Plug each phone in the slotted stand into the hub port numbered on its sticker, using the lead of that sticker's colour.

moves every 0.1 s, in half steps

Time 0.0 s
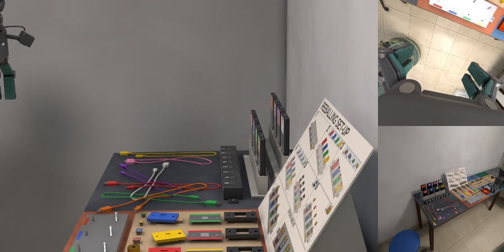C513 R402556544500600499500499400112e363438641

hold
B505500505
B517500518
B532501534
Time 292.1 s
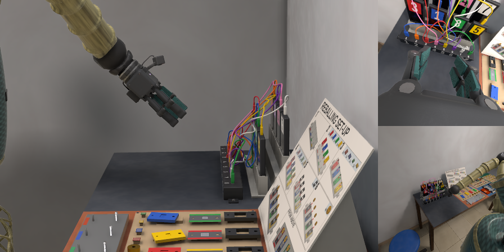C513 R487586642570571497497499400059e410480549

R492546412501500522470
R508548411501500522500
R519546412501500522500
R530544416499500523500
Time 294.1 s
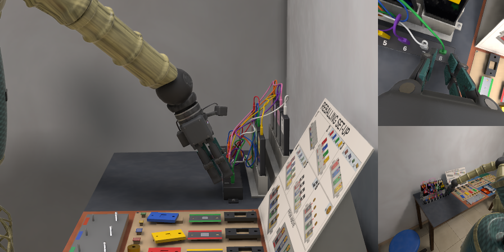C513 R514612605545589499497500400029e413490544

R504508501
R502502502
hold
hold
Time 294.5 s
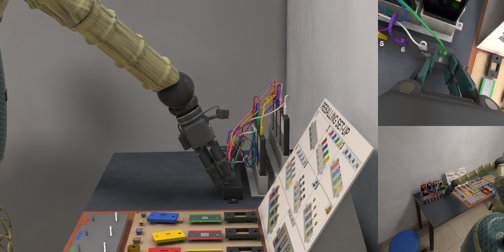C513 R515614605545589499498500400029e414490544

R500500502500500500472
hold
hold
R498498500
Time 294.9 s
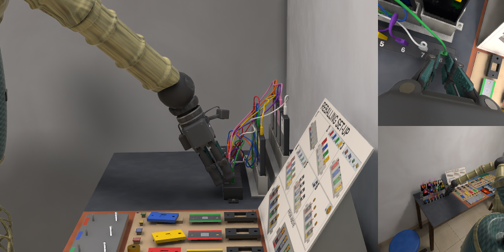C513 R515614605545589499498500400015e414490544

hold
hold
R498502500e499504496
R498506500e501508496
R498508500e504508499
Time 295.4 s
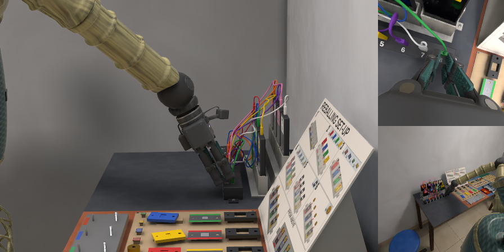C513 R515614605546589499497500400015e414491544

R498512500
hold
hold
R500506500
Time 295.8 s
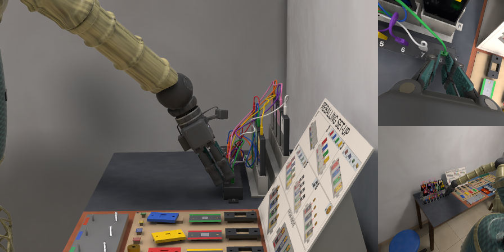C513 R515614605547588499497500400015e414492543

R500502500
R500498500
R498494500
hold
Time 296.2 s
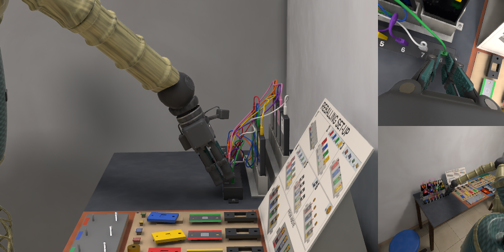C513 R515614605545589499498500400015e414491544

hold
hold
R498498500
R498504500
R498506500
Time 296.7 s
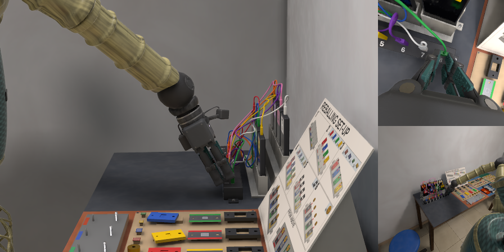C513 R515614605546589499498500400015e414491544

R498508500
R498506500
R498502500
hold
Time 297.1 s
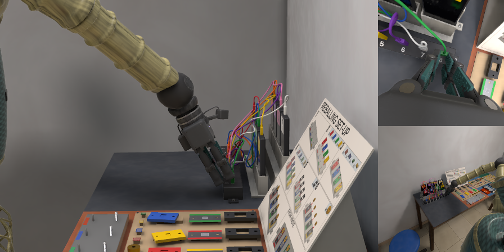C513 R515614605546589499498500400015e414491544

hold
R498502500498500500511
hold
hold
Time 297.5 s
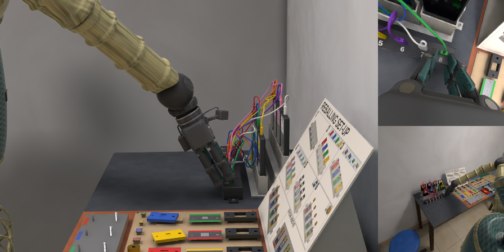C513 R515614605546589498498499400026e414491544

hold
hold
hold
R492486502500500502500
R481470506501500504500
